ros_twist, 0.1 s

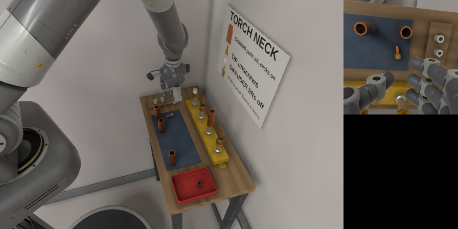R 608 63 985, 3 7 -100, 46 88 8, 20, tips 0 -23 176, 30 21 178, 0 21 178, -30 21 178. Base. Camera 126 -442 1611, 47 50 -73, 71 -71 -3

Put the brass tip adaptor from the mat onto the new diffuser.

twist: {linear: {x: -0.030, y: 0.020, z: -0.148}, angular: {x: -0.26, y: 0.16, z: 0.42}}
gripper: {position: 0.022}
thumb: {thumb_x: 0.000, thumb_y: 0.000, thumb_z: 0.000}
index: {index_x: 0.000, index_y: 0.000, index_z: 0.000}
middle: {middle_x: 0.000, middle_y: 0.000, middle_z: 0.000}
ring: {ring_x: 0.000, ring_y: 0.000, ring_z: 0.000}
cmd_vel: {linear: {x: 0.000, y: 0.000}, angular: {z: 0.00}}
